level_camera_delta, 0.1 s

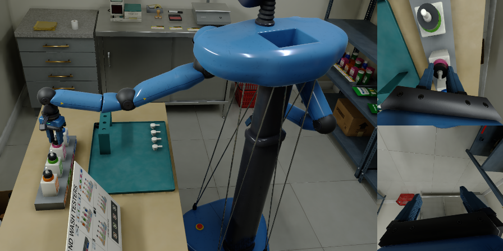R 453 1142 1676, -22 85 47, -90 0 -43, 94. L -512 1015 1257, 2 100 1, -97 1 24, 32. Base. Camera 1160, 4 58 81, 100 -7 0

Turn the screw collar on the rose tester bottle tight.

R500500500 L502500500500501499514
